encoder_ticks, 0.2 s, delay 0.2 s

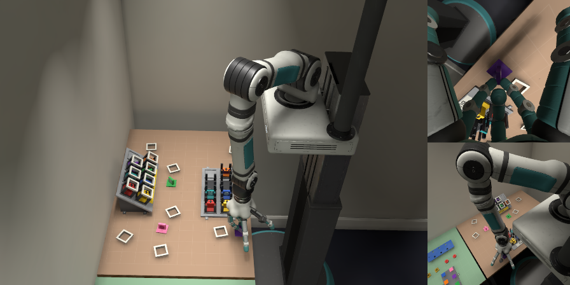R joints -53 62 129 1 -11 61, 235 230 901, 0 -1 -100, 99 -16 0, 83, tips 0 -119 127, 111 -36 129, 6 7 148, 12 -17 93, -10 -4 149. Torso joints 961. Base. Camera 361 1300 2219, -1 -76 -65, -100 0 3
1447,2756,3520,2060,1917,2738,83,0,-119,127,111,-36,129,6,7,148,12,-17,93,-10,-4,149,961,0,0,2048

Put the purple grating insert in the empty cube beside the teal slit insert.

1606,2672,3613,2059,1907,2336,79,0,-119,127,111,-36,129,-3,0,141,12,-17,93,-1,1,143,961,0,0,2048
